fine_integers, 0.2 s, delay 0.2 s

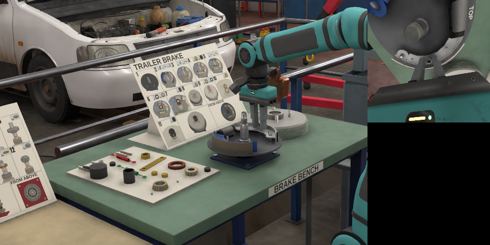R 442 -181 887, -1 -4 -100, 97 -25 0, 21. Camera -313 1446 1466, 51 -81 -30, -85 -52 -5
44161,-18119,88717,24605,19114,-566,2080

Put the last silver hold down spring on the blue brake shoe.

45398,-17626,92023,24603,19112,-549,2080
